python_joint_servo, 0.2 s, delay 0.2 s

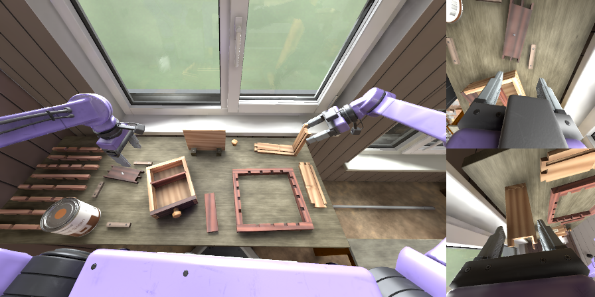R joints 126 52 32 74 139 84 60, 568 -324 135, 3 65 -76, -100 5 0, 68. L joints 169 62 8 119 -43 -87 143, 423 363 131, 2 2 -100, 100 -7 2, 73. Torso joints 517. Base. Head 3 53. Camera 124 4 584, 61 3 -79, 6 -100 0
right.servo_j([2.206, 0.913, 0.561, 1.288, 2.421, 1.466, 1.041])
right.gripper.move(0.068)
left.servo_j([2.952, 1.087, 0.142, 2.077, -0.759, -1.520, 2.488])
left.gripper.move(0.073)
torso.move(0.517)
base.move(0.000, 0.000, 0.000)
head.move(0.056, 0.918)

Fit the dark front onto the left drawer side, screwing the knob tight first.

left.servo_j([2.853, 0.993, 0.043, 2.210, -1.152, -1.447, 2.663])
